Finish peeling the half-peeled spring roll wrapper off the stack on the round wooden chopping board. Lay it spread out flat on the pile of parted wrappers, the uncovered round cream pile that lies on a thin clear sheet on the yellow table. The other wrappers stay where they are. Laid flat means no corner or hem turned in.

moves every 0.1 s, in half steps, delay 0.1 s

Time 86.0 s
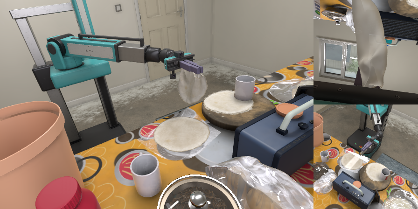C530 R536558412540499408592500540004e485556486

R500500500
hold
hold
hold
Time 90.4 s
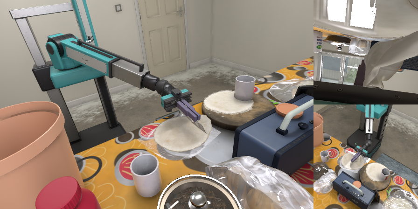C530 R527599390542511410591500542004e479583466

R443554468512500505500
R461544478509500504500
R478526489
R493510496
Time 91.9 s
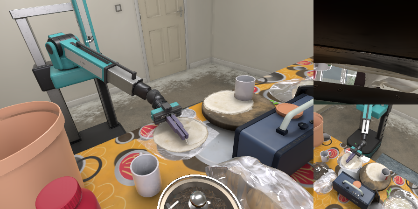C530 R517613384541521411591500542004e468590459

R500508500
R500504500500500500510
R500502500
hold
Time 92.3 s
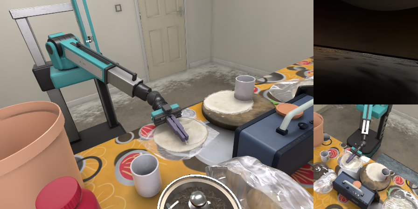C530 R516615384541520411591500542004e469591460

hold
hold
R500500500500500500497
hold
hold
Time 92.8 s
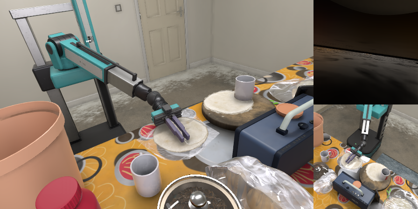C530 R517615384541521411591500542014e469591460

R500500500500500500509
hold
hold
hold
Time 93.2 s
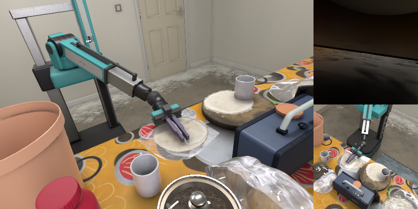C530 R517615384541521411591500542011e469591460

hold
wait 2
R498496499498500499500
R495492497495500497500
R493488496493500498500
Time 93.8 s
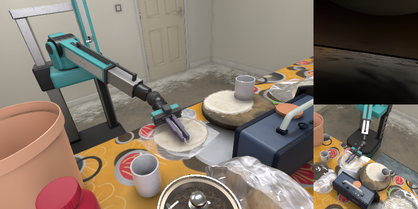C530 R516615384541520411591500542013e468591460

R493488496493500498500
R493490496495500497500
R495492497495500497500
R497494497
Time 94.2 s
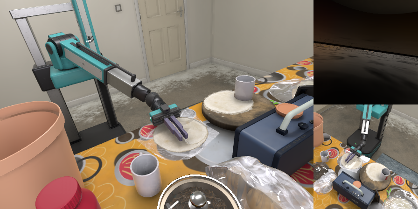C530 R515612383542515410591500542013e467592459

hold
R500498500
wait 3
R495500497
R493500496
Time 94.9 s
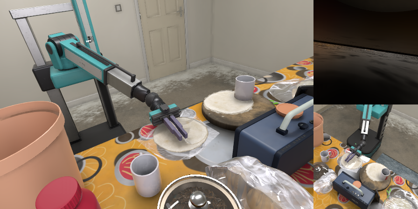C530 R515611383542514410591500542013e466592459

R490500494
R490500494
R490500494
R491500496
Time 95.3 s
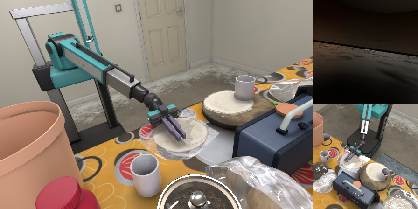C530 R513611382542514410591500542013e465592459

hold
hold
hold
hold
R495498504
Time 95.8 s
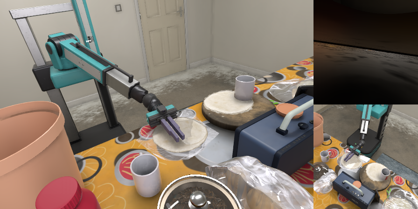C530 R512612382542514410591500542013e464592458

R488498510
R485498513
R487498512
R487496512
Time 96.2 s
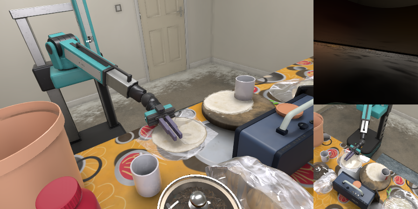C530 R510611383542514410591500542013e462592460

R487496512
hold
hold
hold
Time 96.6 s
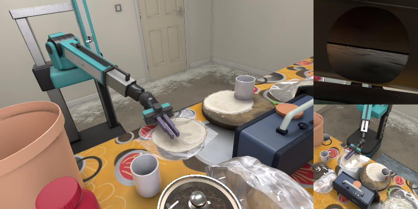C530 R507611386542514410591500542013e459591462

R500500500
hold
R499494502505500503500
R497482503510500506500
R494472508517500508500
R491474513521500509500
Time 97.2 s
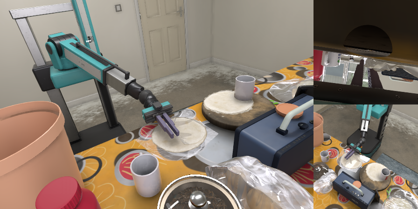C530 R507609386541517411591500542013e459588462

R489476520522500511504
R488480522522500512500
R488482522524500512507
R486486525526500511500
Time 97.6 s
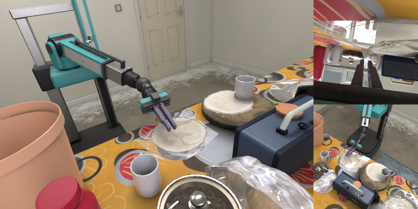C530 R505604389539534414591500542013e458574463

R483490530528500511500
R484494532526500511500
R485498529522500511500
R491500521514500506500
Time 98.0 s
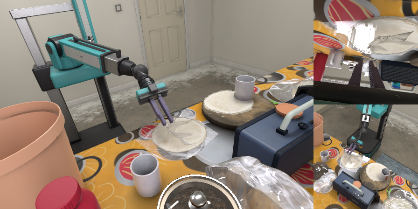C530 R502602394536550421591500542020e457561464

hold
R499500502
hold
hold
R494502500504506493500
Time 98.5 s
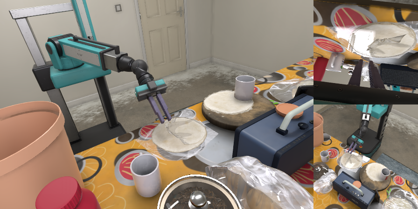C530 R500602398534558426591500542020e456557464

R487504499508512483500
R483506499512516476500
R483508499513518473497
R484510500513520473500
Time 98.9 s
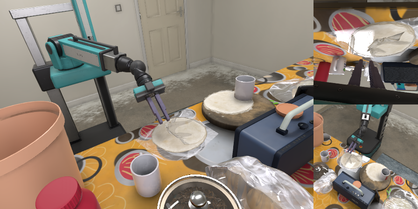C530 R499602398535558426593491537020e454558464

R485510500515520473500
R487512499515520471500
R491516498515522471500
R496518499515520471500
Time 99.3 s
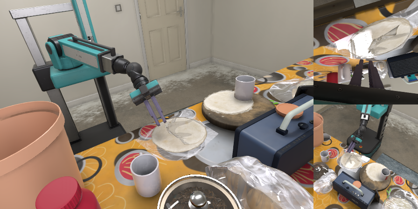C530 R495604398536558427592466519017e450559464

R499516498513520473500
R499516498514518475500
R504516499511516478500
R506514498508510485500
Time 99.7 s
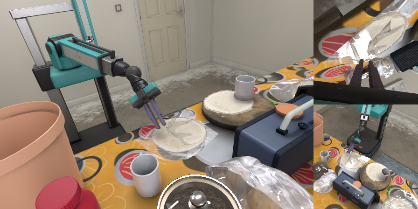C530 R495607398537558428586449504017e449562463

R510512499504506493500
R510512497
R510512499
R510512499
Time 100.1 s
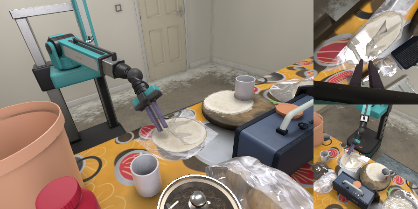C530 R496611397538558428581442495017e451565463

R510510499
R510508499
R508506500
hold
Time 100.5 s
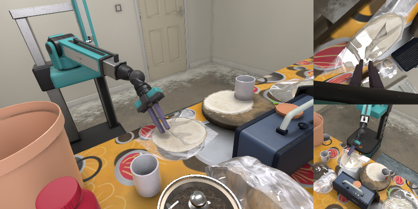C530 R498613397538558428581442495017e453567463

hold
hold
R500500500499500498483
hold
R499500498500500500500
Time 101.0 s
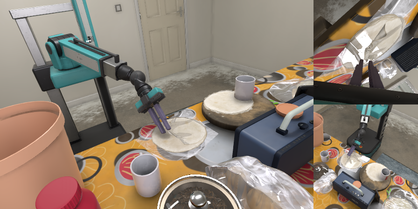C530 R499613397538558428581441496017e453567463

hold
R500500500
hold
R498500499
R490498494
R485498492
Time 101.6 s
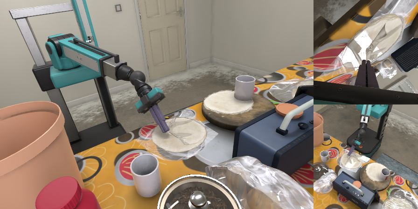C530 R499613397538558428581441495002e453567462

R483498492
R485498492
R485498492
R488498493
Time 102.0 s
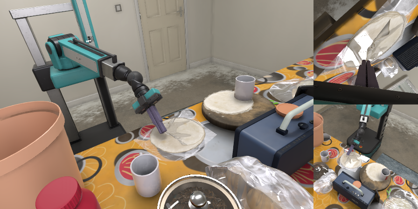C530 R496613396538558428581441495002e450567461

hold
hold
hold
hold
R499504498
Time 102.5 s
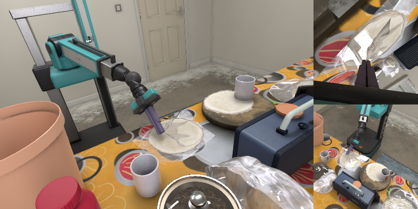C530 R494613395538558428581441495002e449567461

R498510499
R496512499
R496512499
R498506499
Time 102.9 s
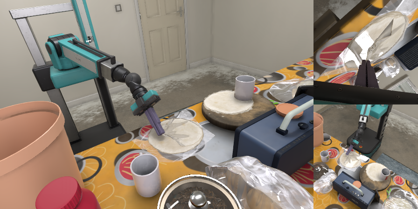C530 R494614395538558428581441496002e448568461

R499500498
hold
R500502500
hold
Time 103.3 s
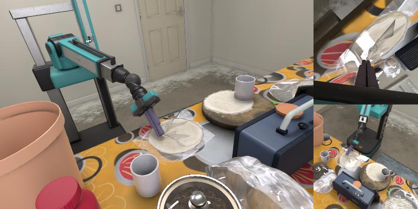C530 R493615394538558428581441496002e448569460

R500502500
R500502500
hold
hold
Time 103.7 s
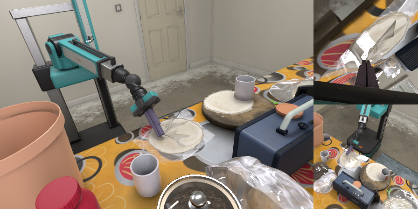C530 R493616394538558428581441495002e448569460

hold
R500504500
R500506500
hold
R499504498502500499500
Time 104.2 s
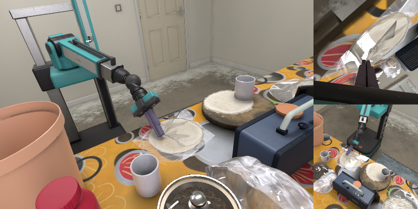C530 R493616394538557427581441496002e448569460

R498504499504506493500
R498504499508512485500
R495504497509516481500
R495504497511516480500
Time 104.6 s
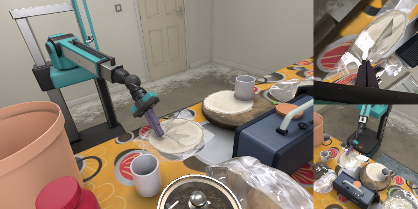C530 R493616394538557427576436490002e448570460

R495506497512516482500
R495506497512516482500
R495506497511516480500
R496506499511516480500
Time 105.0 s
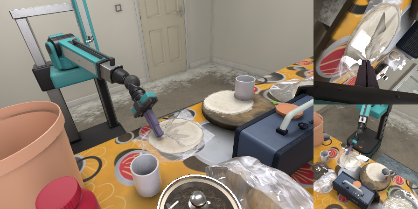C530 R492616394538557427565427477002e447570460

R496506499512516482500
R495506497514516482500
R495506497514516482500
R496506499511516480500
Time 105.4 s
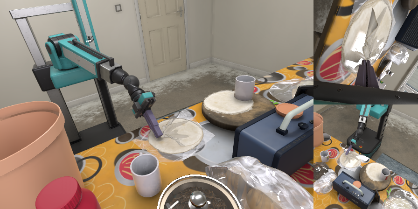C530 R492616394539557428551421465001e446570460

R496506499511516480500
R496506499512516482500
R496508499512516482500
R496508499512516482500
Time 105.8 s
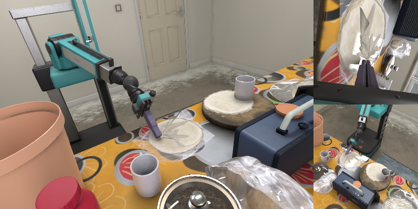C530 R491617394539557427535418454001e446570460

hold
R498506501503504497500
hold
hold
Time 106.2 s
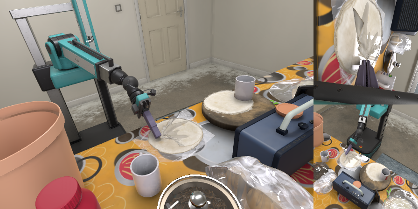C530 R491617394539557427527418450001e445570460

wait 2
R499506498507506494500
R499506496509510487500
R497504497510512485500
R498504499511514487500
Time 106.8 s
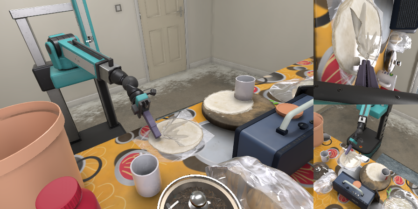C530 R490617393539557427521418447001e445570460

R499504496511514487500
R499504496510514485500
R498504499510512485500
R498504499510512485500
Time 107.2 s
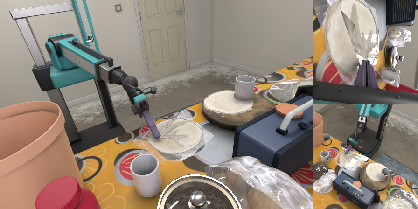C530 R490616393538557427508420441001e445570459

R497504497510514485500
R499504496508512485500
R499504498506508490500
hold
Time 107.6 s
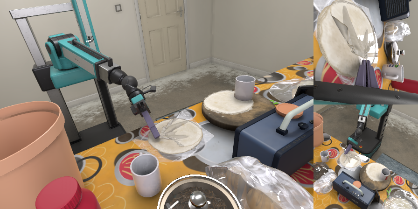C530 R490616393538557427494423436001e445570459

R500506500
hold
hold
R499506498507506494500
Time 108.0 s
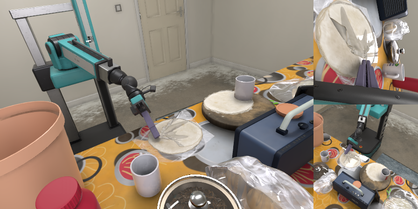C530 R490616393539557427492424436001e445570459

R498504499511512487500
R497504497512514482500
R497504497510514483500
R497504497510514483500
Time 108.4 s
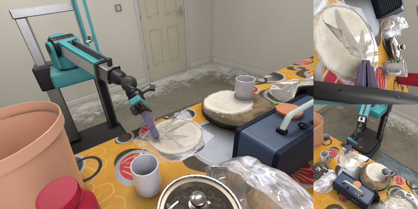C530 R489616392539557428480428433001e444570459

R497504497512516482500
R497504497512516482500
R497506497510514483500
R497506497510514483500
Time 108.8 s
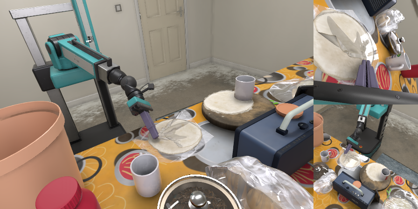C530 R489616392538557427465437431002e444569459

R497504497512514482500
R497506497512514482500
R497506497510514483500
R498504499507510490500
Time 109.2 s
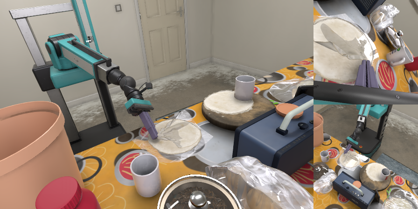C530 R488616391539557428451446431002e443570458

hold
hold
hold
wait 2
R499502498494492510500
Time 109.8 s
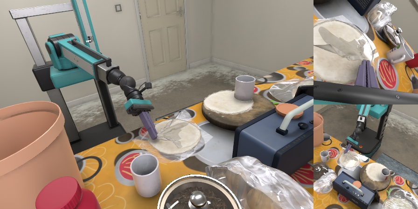C530 R488616391538557428447449432002e443569458

R499500498489484520500
R498498499487480527500
R498496499487480527500
R499494498487480527500
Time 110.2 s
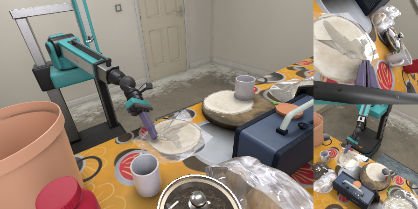C530 R488616391539557428457442431002e443569458

R499494498487480527500
R499494498487480527500
R499496498484478525500
R499496498484478525500
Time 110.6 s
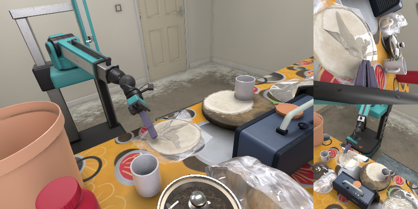C530 R487615391538558428483428433002e443568458

R499496498487480527500
R499496498487480527500
R501498498486480525514
R499498498492488515500
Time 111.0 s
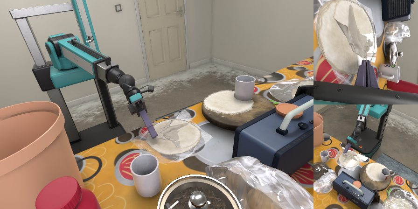C530 R487614391538558428507420440002e443567458

hold
hold
R500500500500500500500
hold
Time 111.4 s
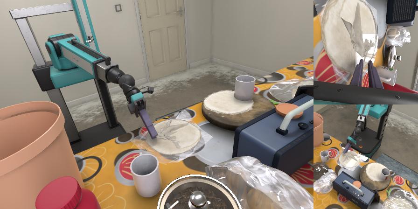C530 R487614390538558428516419444016e443567457

hold
R499500498
R497500497
R493498496
R488498495
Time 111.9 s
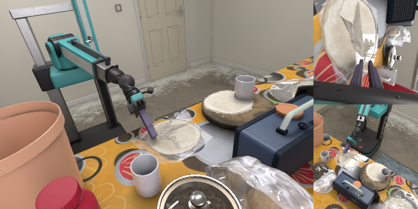C530 R487614390538558428516419444016e443567457

R484494494
R483492492499498502500
R486488494495490512500
R492488494489482522500
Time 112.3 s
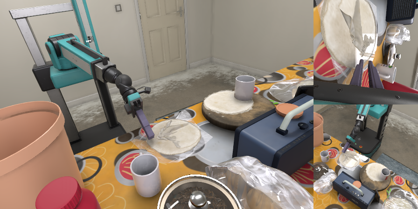C530 R484612389538558428518419445016e440566456

R497486497487478527500
R499486498487478529500
R502484499487478529500
R505482503487478529500
